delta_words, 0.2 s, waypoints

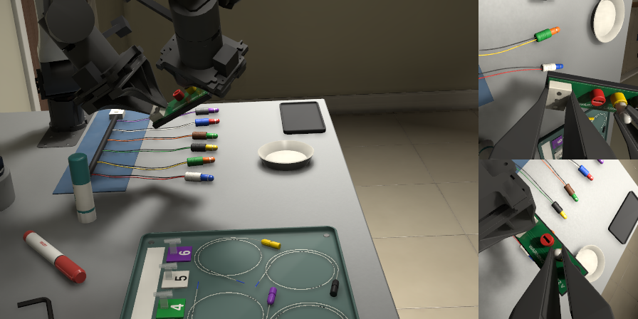R -94 283 907, 1 80 60, 57 -50 65, 9. L -139 329 928, 55 84 -2, 80 -53 -30, 21. Camera 447, -2 42 91, 100 5 0

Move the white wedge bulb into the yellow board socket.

R down 1 near 1 tipaway 0 open 15 L right 0 tipaway 0 close 10
